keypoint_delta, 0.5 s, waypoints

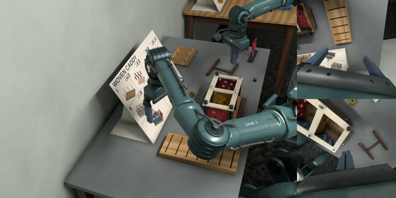R 305 789 1182, 0 100 0, -46 0 89, 2. L -9 740 836, 0 100 0, -70 0 -72, 110. Base. Camera 954, -5 63 77, 100 8 0

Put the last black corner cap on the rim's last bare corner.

R624606565512500472489500527 L500500500 B500500500
